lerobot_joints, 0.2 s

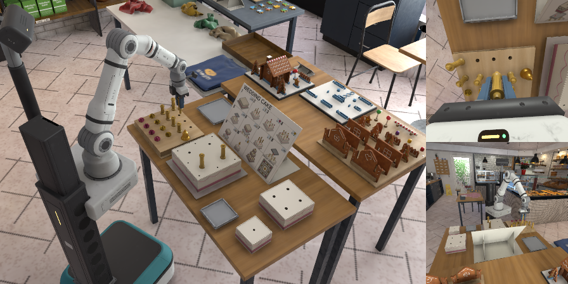R joints 5 25 108 0 45 18, 560 -46 155, 2 0 -100, -39 -92 0, 23. Torso joints 495. Base. Camera -712 -1073 1330, 63 41 -66, 55 -83 1
{"j1.pos": 5.1, "j2.pos": 25.4, "j3.pos": 108.3, "j4.pos": -0.2, "j5.pos": 45.4, "j6.pos": 17.9, "grip.pos": 21, "t1.pos": 495.2, "forward.pos": 0.0, "left.pos": 0.0, "turn_left.pos": 0.0}

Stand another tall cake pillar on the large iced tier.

{"j1.pos": 10.2, "j2.pos": 20.2, "j3.pos": 113.4, "j4.pos": -0.4, "j5.pos": 45.8, "j6.pos": 13.1, "grip.pos": 0, "t1.pos": 495.1, "forward.pos": 0.0, "left.pos": 0.0, "turn_left.pos": 0.0}
